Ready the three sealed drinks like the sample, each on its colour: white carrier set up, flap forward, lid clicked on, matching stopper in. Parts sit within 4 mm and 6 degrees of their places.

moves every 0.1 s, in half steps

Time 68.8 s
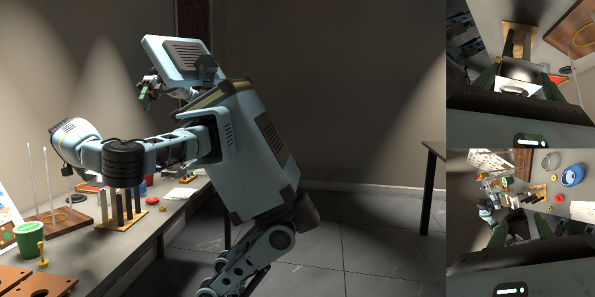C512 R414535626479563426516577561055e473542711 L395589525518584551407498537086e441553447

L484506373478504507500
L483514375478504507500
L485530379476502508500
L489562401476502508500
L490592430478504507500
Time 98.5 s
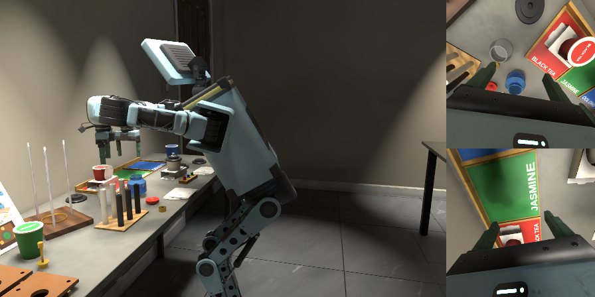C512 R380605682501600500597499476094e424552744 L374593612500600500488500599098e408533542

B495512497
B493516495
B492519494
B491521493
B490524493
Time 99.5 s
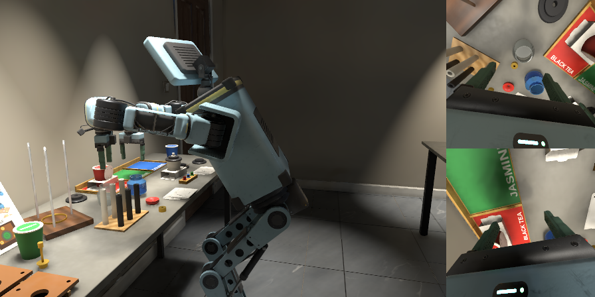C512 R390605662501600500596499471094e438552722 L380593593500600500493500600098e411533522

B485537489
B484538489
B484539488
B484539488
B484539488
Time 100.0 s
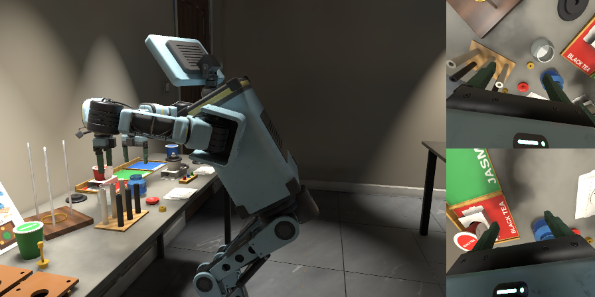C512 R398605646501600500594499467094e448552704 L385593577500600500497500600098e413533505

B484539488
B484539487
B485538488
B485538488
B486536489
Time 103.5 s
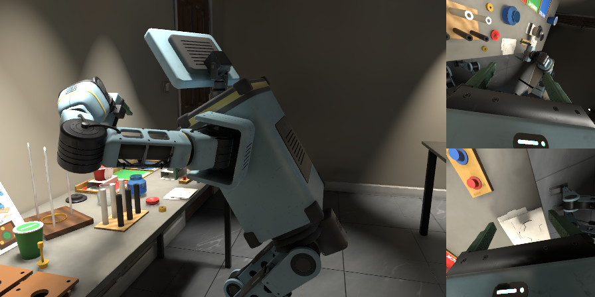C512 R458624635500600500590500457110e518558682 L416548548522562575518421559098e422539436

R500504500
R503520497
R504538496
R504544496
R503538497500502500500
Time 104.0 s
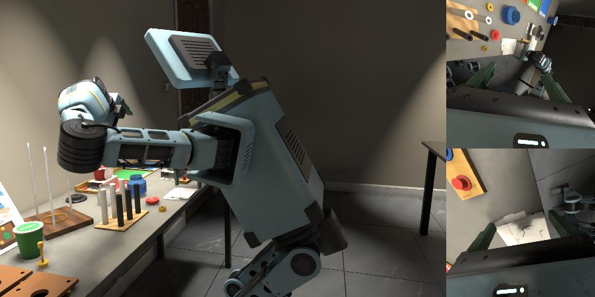C512 R458631634500600500590500457110e517561682 L416548548522562575518421559098e422539436

R500530500
R499520501500500500493
R499510501
R499508501
hold
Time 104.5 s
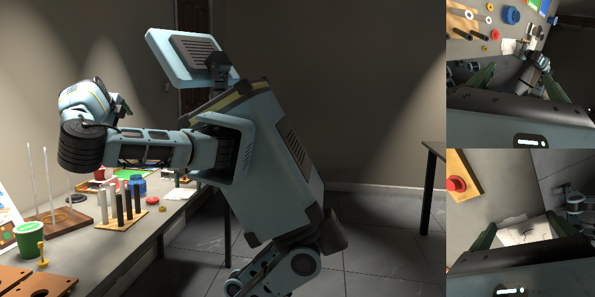C512 R458634634499600500590501456105e517562682 L416548548522562575518421559098e422539436

hold
R499508501
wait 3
R497506503498500496497
R495502503498500493500
R496502502495500490497
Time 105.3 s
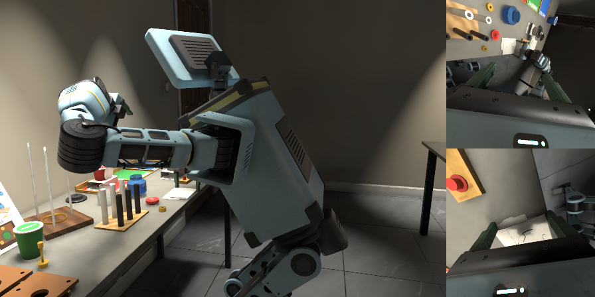C512 R457634635500600500590500456102e516562682 L416548548522562575518421559098e422539436

R496500502494500489500
R497500503494500486497
R497500503493500483500
R497500503493500483497
R495500503492500485500e477494496
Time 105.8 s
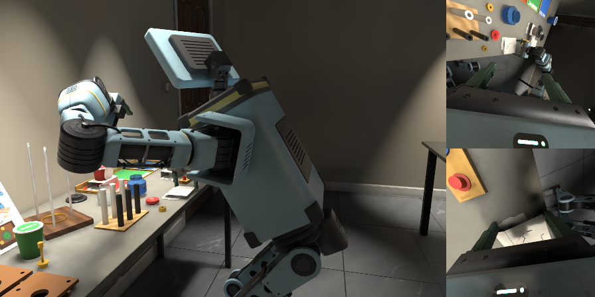C512 R457632635511599495589488456096e512562681 L416548548522562575518421559098e422539436

R495502503492500485497
R496502502494500486500
R497504503494500489497
R497506503495500490500
R497508503498500493497
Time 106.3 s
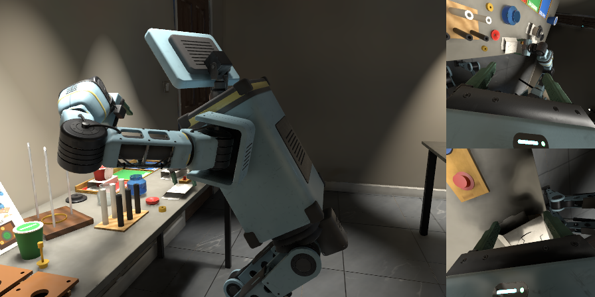C512 R455631635521597489587477457091e509561680 L416548548522562575518421559098e422539436

R497508503498500496500
R497510503500500497497
R497510503501500501500
R499512501503500503497
R499512501503500505500
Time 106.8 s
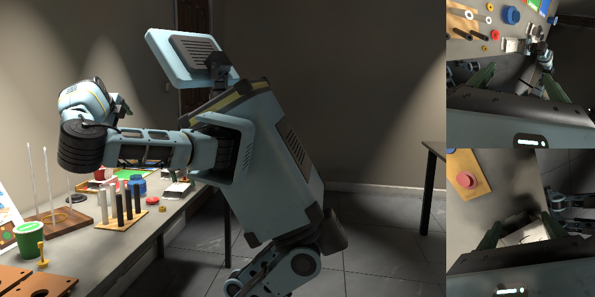C512 R455631636520598490588478457082e508561680 L416548548522562575518421559098e422539436

R499512501505500507497
R499512501503500508500
R499512501505500510497
R499512501505500510500
R499510501503498508497
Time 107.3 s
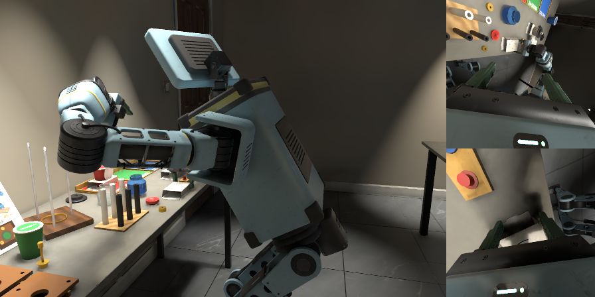C512 R454633636510599495589489456075e511562681 L416548548522562575518421559098e422539436

R499510501505500507500
R499510501505500507497
R499508501503500505500
R501506501501500501497
hold
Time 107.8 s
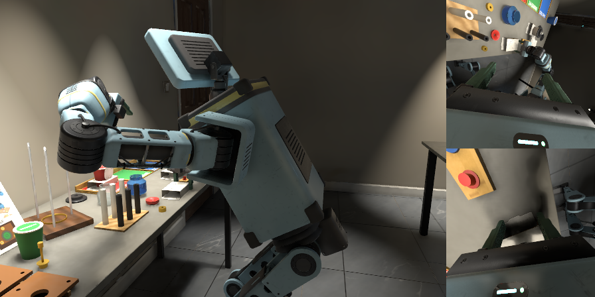C512 R453634636503600498590496456066e513562681 L416548548522562575518421559098e422539436

hold
hold
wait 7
R512504495499500499524
R522504490499500499540
R526504489499500499536
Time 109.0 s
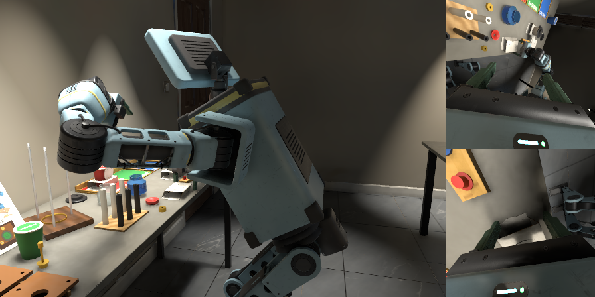C512 R456634635503600498590497456096e514562681 L416547548522562575518421559098e422539436

R522502490
R512494495
R501484499500498497500
R475484510499490504500
R454492515496482510500
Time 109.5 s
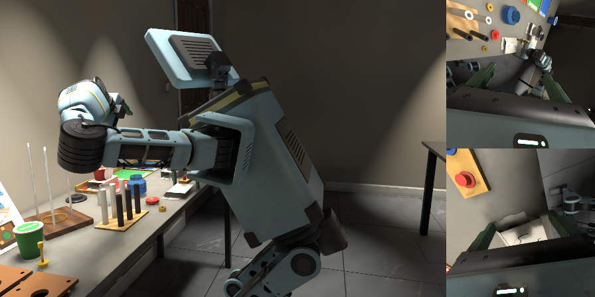C512 R455631636501600498592498461110e515561682 L416548548522562575518421559098e422539436

R462498504488478511500
R481500488481478510500
R492502482478484507500
R496504480479488505500
R497508489488494505500
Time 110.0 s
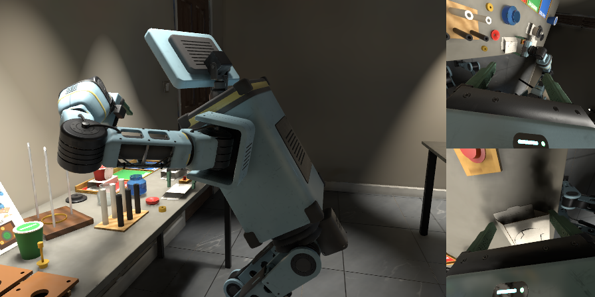C512 R450632632495598481597500476110e517562682 L416548548522562575518421559098e422539436

R500512497
R500510500
R500504500500500500472
hold
R497498500
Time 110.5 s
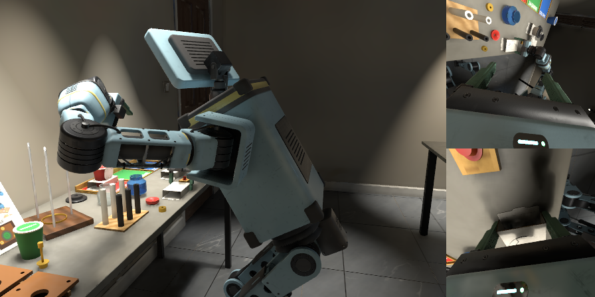C512 R450633632495598480597500476085e518562682 L416548548522562575518421559098e422539436

hold
hold
hold
R497470497497500500496e499482501 L500500500501500499460
R494440489494500500500 L500500500501500499460
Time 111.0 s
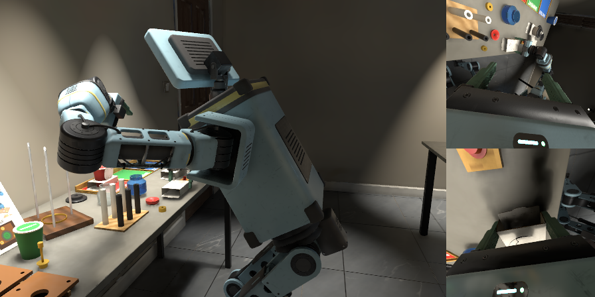C512 R449629632494598479597500476084e517561682 L416548548523561576517421559090e422540436

R482420466483502504500 L499500499500500500460
R470414441472502507500 L500500500500500500472
R460410424464500511500
R457412416461500511500
R452422409460502512500
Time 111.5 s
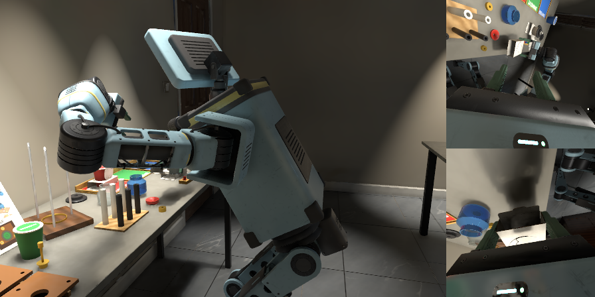C512 R441606614487587453597500475084e514558682 L416548548523561576517421559054e422540436

R448430402460502512500e457502491
R446444398460502512500e447508485
R444454394461502511500e438514479 L500502500
R443462390461502511500 L503512511
R443468393462502512500 L508522524
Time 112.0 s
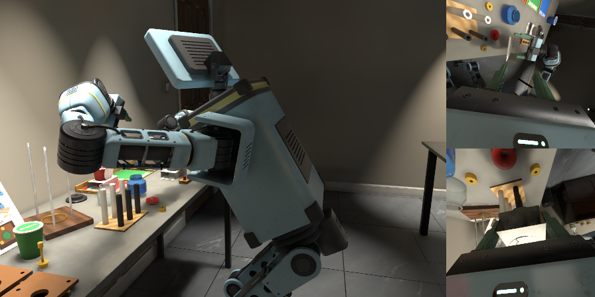C512 R426592586479563425596500473084e498561677 L416549549523561576517421559054e422540436

R451474411468502512500 L510524531
R465482434475502507500 L510524528
R481490464485502505500 L507514517
R495498488
hold
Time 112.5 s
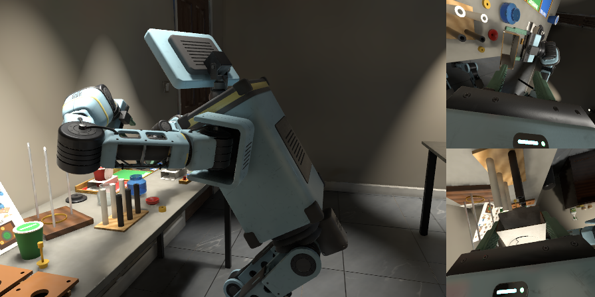C512 R420589574475549417596501472084e490567672 L418553554523561576517421559054e420541439

L500500500
L500502503
L499512516500502500500e494498513
L502524528500504500500e487500526
L504530538504504498500e486514525
L508534542510502498500e487524521
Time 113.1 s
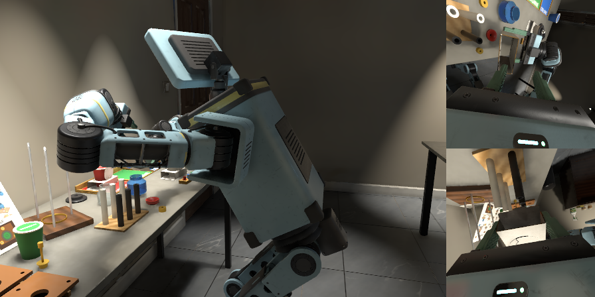C512 R420589574475550417596501472084e490567672 L419557560525560576518420557054e418542443

L512534543511500497500e488522519
L517532544511500497500
L515530543510500498500
L515526540507500498500
L513520536504500498500
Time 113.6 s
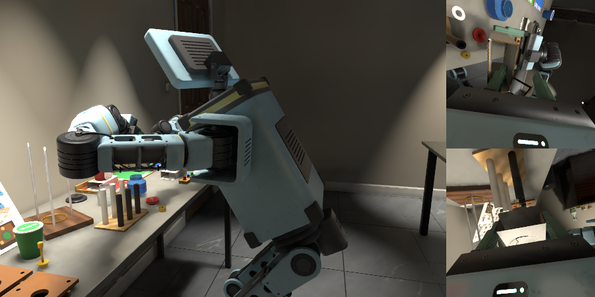C512 R420589574475550417596501472084e490567672 L422566571526553581516415550054e414548450

L510516531
L505510518
L500502503
L492488479
L485476457496500502500
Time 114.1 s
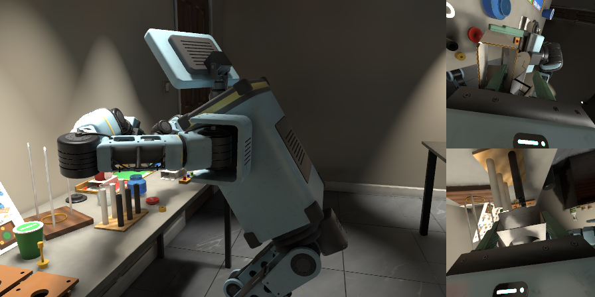C512 R420589574475550417596501472084e490567672 L423567574526552581516415549054e414549452

L477466442489500503500e516474461
L473460441485500505500e517462466
L459464450481504512500
L443478462480512520540
L417506485485524532540
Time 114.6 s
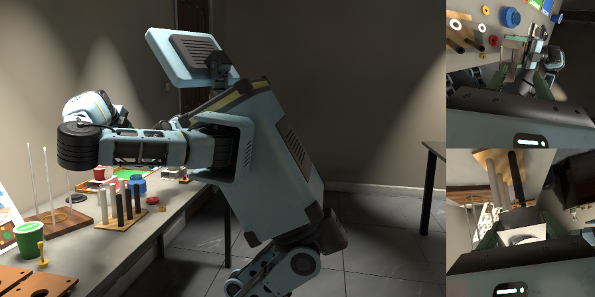C512 R420589574475550417596501472084e490567672 L413558560524565572526424560055e416541447

L398534509494536543540
L411558530497544546530
L439566547498546547500e477518574
L468570563497546546500e482510578
L491568564497542543500
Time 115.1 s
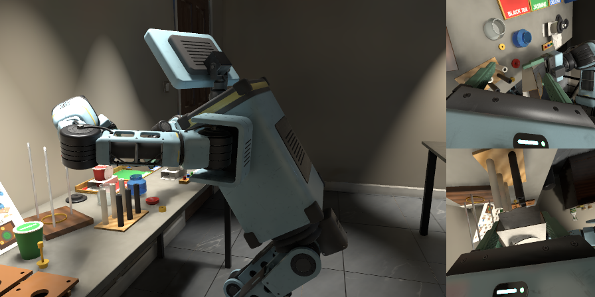C512 R420589574475550417596501472084e490567672 L394572568521577561573446542100e411545464

L512548543499528528500
L525528514499512513500
L534508495
L540502488
L552500484500496497500
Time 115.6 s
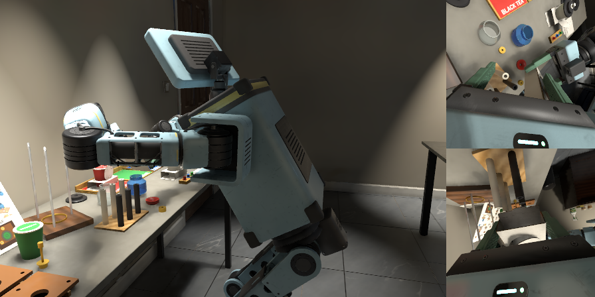C512 R420589574475550417596501472084e490567672 L401579573518580557585457532100e410547467

L563498481498492493500
L568500478497484489500e508486464
L567502474495478485500e509484463
L562504472493474481500e509486465
L554504476495474479500
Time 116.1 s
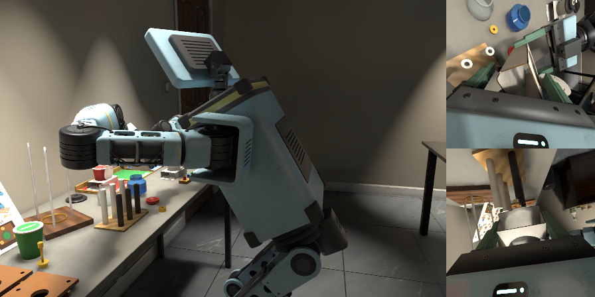C512 R420589574475550417596501472084e490567672 L418580566518580557573450547100e412544458

L536504484496480483500
L515502492495486488500
L508502494495486488500
L508502494496482486500
L509504492495480485500
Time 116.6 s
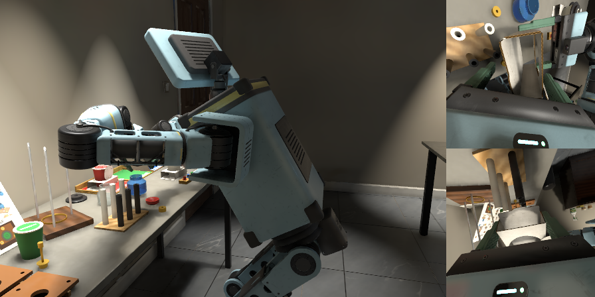C512 R420589574475550417596501472084e490567672 L424580563518580557556443561100e413544454

L508502491495480485500
L509502492495480485500
L509504492495480485500
L509504492496480486500
L508502491496482486500
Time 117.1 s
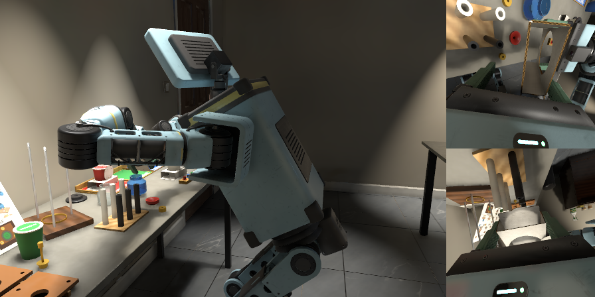C512 R420589574475550417596501472084e490567672 L426581561518580557535440572100e414543452

L507502493497486489500
L505502494497490492500e503492494
L503500497498494496500
L501500499
hold
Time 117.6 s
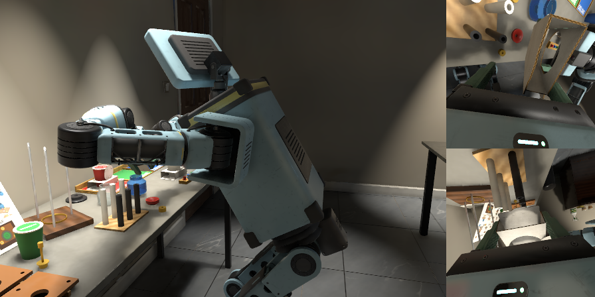C512 R420589574475550417596501471084e489567672 L427581560518580558524439576100e415542451

hold
L484474488499516513500
L466450478498528523500
L448450477492512512500
L439470481484488497500
